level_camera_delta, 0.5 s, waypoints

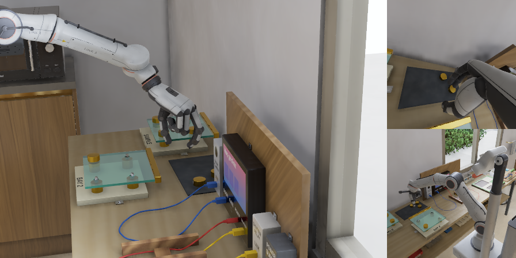R -66 703 1858, -1 100 -1, 95 1 -32, 56, tips 21 28 176, 34 105 178, 9 105 178, -14 57 94, -30 55 85. Base. Camera 829, -1 34 94, 100 3 0

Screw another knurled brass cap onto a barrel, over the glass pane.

R621552491501482499501t500500500i500500500m500500500r500500500l500500500 B500500500
